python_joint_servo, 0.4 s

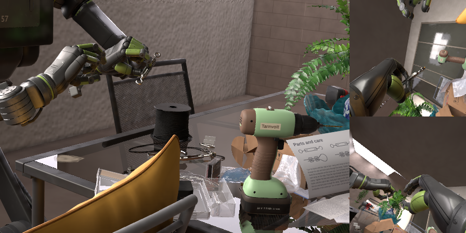R joints 34 16 -3 65 128 -82 -82, 522 -123 260, 14 96 -22, 3 22 97, 24, tips 15 27 124, 23 66 125, 6 66 125, -10 40 66, -21 39 60. L joints 48 19 -80 106 -54 -89 47, 535 63 250, 82 51 -23, -48 42 -77, 0, tips 18 -35 106, 19 -52 108, 6 -45 62, -10 -43 56, -22 -41 51. Torso joints 366. Camera 1435 -1062 481, -57 78 -24, 80 60 7
right.servo_j([0.598, 0.284, -0.047, 1.141, 2.237, -1.436, -1.425])
right.gripper.move(0.024)
right.move_thumb(0.015, 0.027, 0.124)
right.move_index(0.023, 0.066, 0.125)
right.move_middle(0.006, 0.066, 0.125)
right.move_ring(-0.010, 0.040, 0.066)
right.move_little(-0.021, 0.039, 0.060)
left.servo_j([0.846, 0.337, -1.390, 1.846, -0.946, -1.555, 0.815])
left.gripper.move(0.000)
left.move_thumb(0.018, -0.035, 0.106)
left.move_index(0.019, -0.052, 0.108)
left.move_middle(0.006, -0.045, 0.062)
left.move_ring(-0.010, -0.043, 0.056)
left.move_little(-0.022, -0.041, 0.051)
torso.move(0.366)

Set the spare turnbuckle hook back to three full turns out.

right.servo_j([0.602, 0.225, -0.063, 1.113, 2.212, -1.388, -1.475])
left.servo_j([0.789, 0.311, -1.419, 1.580, -1.331, -1.520, 1.689])
left.move_thumb(0.018, -0.046, 0.100)
left.move_index(0.022, -0.041, 0.100)
left.move_ring(-0.011, -0.043, 0.055)
left.move_little(-0.021, -0.041, 0.051)
